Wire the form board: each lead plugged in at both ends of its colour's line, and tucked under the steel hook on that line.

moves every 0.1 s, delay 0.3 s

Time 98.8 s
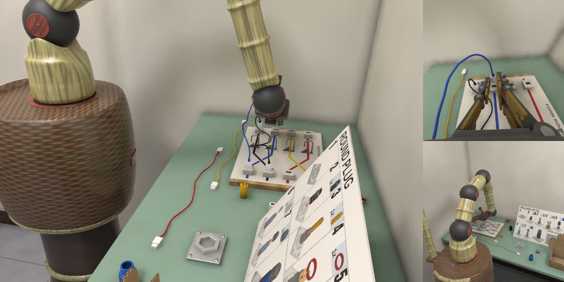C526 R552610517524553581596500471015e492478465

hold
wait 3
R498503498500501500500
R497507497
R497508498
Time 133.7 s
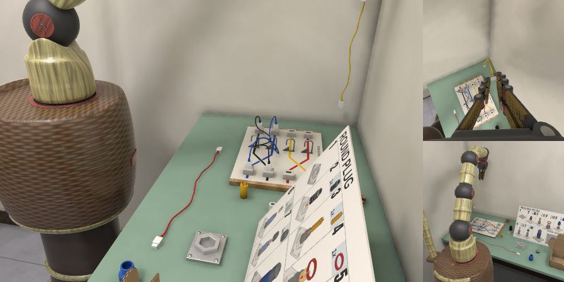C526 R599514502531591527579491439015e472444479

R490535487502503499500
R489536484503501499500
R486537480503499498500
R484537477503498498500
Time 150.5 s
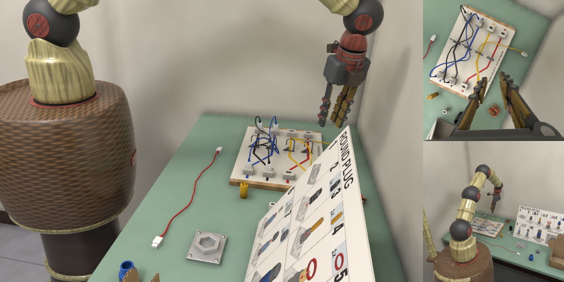C526 R580591471496597522596498527032e492469466

R516502524490485493500
R515503523491485493500
R514506521491485493500
R513509519491484492500
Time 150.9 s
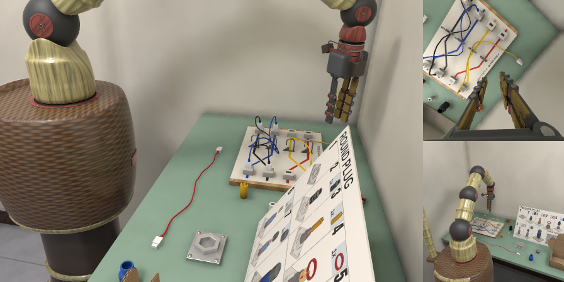C526 R587592481500600506588497548032e495472477

R512511517491484491500
R511513515492485491500
R510515514493485490500
R509516513493485490500
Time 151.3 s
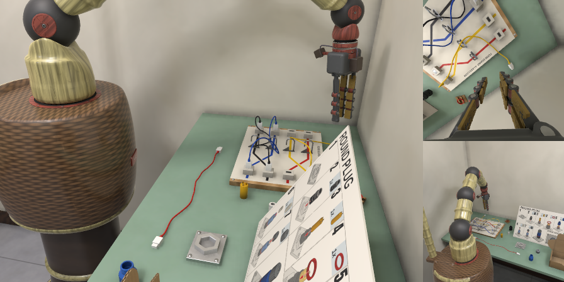C526 R594596491510599493575497566032e495474486

R509516513493484489500
R509516513494485489500
R508517512496486490500
R506518510497488492500
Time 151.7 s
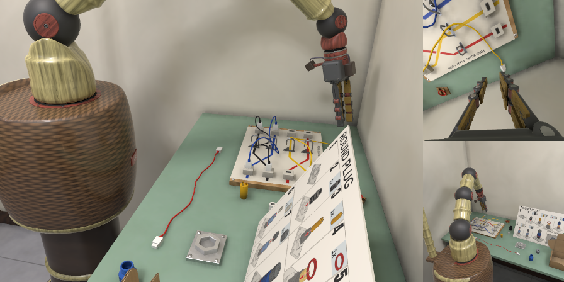C526 R599602497525596486558497581032e495476492

R504516507497491493500
R502513505498494495500
R501508503499496497500
R499505500
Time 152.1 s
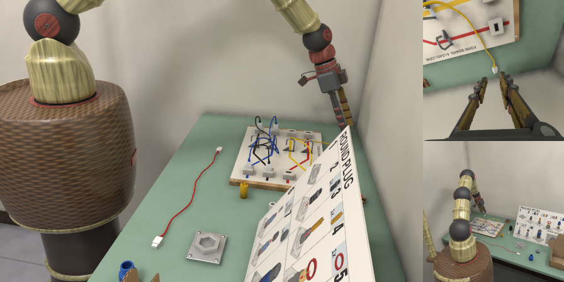C526 R603610502540591486540496591032e495479496

R499502499
Re506503500
hold
hold
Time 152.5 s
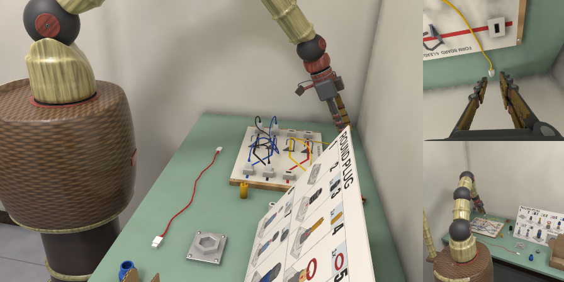C526 R604615504545588487534497594032e496483497

hold
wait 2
R498498498
R498498497
hold
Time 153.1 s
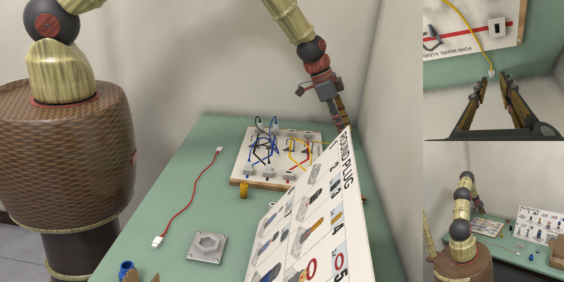C526 R604615504545588487534497594032e496482497

hold
hold
R500501499498499498495
R501505498496499497500
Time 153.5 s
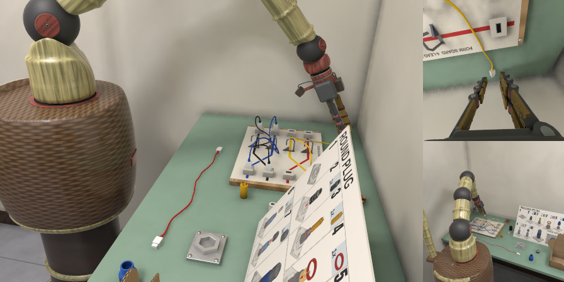C526 R604615504545588487534497594032e496482497

R502510497493498496500
R504513497492498495500
R503515497494498496500
R502513497497499497500
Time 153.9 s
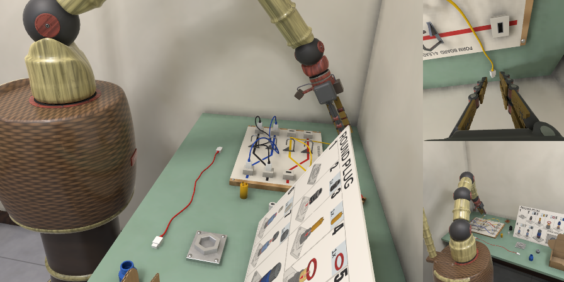C526 R604617503547587484533499594031e496484497

R501509497
R499506498
hold
hold
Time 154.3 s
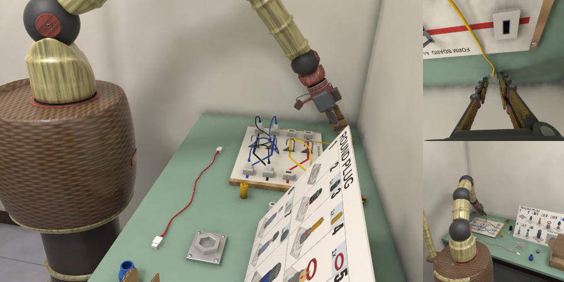C526 R606623502552583479531505595027e497491499

hold
R497500498504500500500
R497499498508499500500
R496499498508499500500
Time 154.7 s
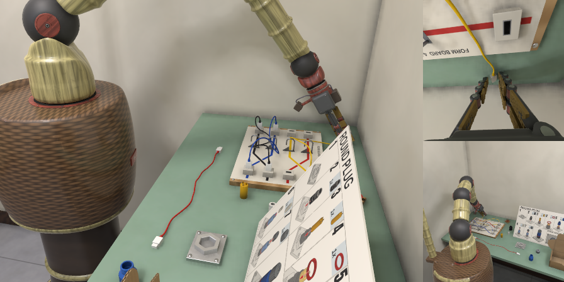C526 R606623502552583479531504595027e497492499

R497499498505499499500
R498499500
R498499500501500500500
hold
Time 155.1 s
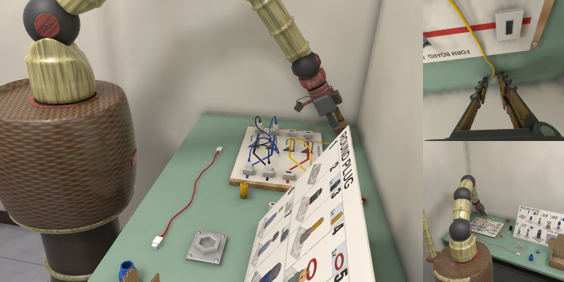C526 R606624502552584487530496595027e497490496

hold
hold
R498499499500500500473
hold
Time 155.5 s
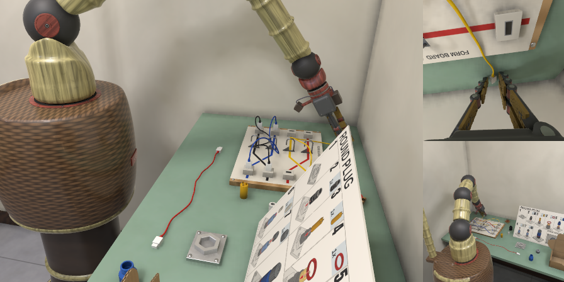C526 R606624502552584488530494595027e497490496

hold
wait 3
R498498498
hold
hold
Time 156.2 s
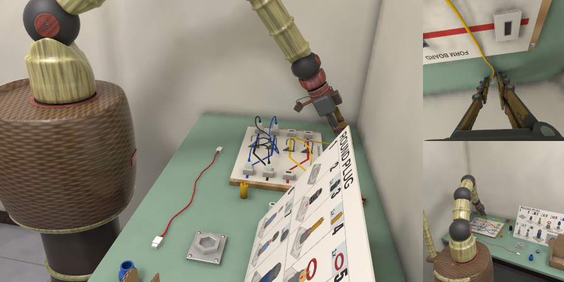C526 R606624503553584489530494595019e497490496

hold
hold
hold
hold
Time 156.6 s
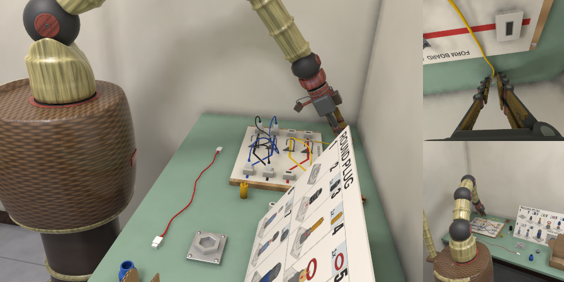C526 R606624502552584488530495595017e497490496

hold
R498496499
R498494498500501500500
R497491497501503501500
R496488496501505503500
R496485496502507505500
R495483496503509506500
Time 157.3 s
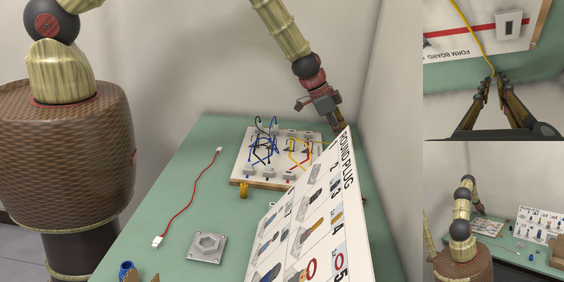C526 R606623502552584488530495595017e497489496

R494482496504512508500
R494480497505514510500
R494477499506516511500
R493476501506516510500
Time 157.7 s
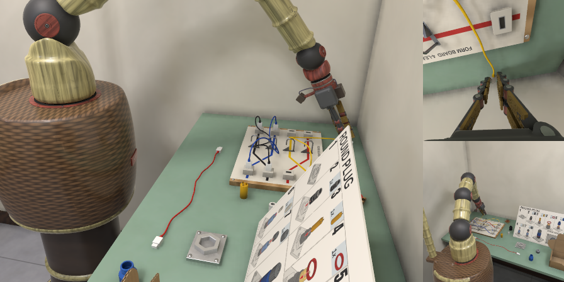C526 R605618501546588486540494592017e497485496

R493474502507516510500
R493472503507516510500
R492471503508517509500
R492472503509517509500
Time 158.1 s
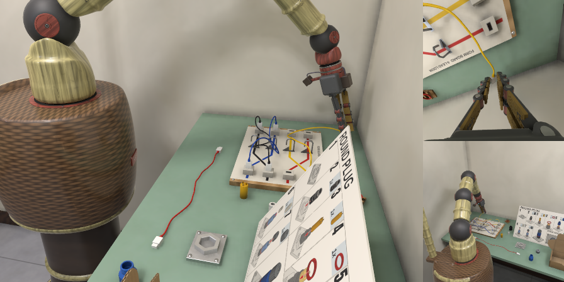C526 R602610501530594485559494581017e498482495

R492471503510516508500
R493471504510516508500
R492472504510517507500
R490473504510517507500
